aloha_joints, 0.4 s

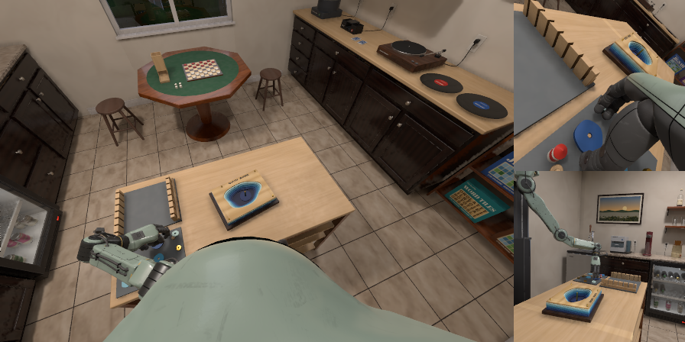R joints -61 31 50 -32 -99 119, 438 410 51, 0 0 -100, 53 -85 0, 68, tips 20 12 149, 31 100 150, 8 99 150, -13 48 80. Torso joints 783. Base. Camera 103 -11 954, 59 -9 -80, -15 -99 0
[-1.070, 0.548, 0.865, -0.561, -1.736, 2.079, 0.59, 0.020, 0.012, 0.149, 0.031, 0.100, 0.150, 0.008, 0.099, 0.150, -0.013, 0.048, 0.080, 0.783, 0.000, 0.000, 0.000]

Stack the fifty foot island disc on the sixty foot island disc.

[-1.071, 0.574, 0.759, -0.556, -1.666, 2.122, 0.60, 0.020, 0.012, 0.149, 0.031, 0.100, 0.150, 0.008, 0.099, 0.150, -0.013, 0.048, 0.080, 0.783, 0.000, 0.000, 0.000]
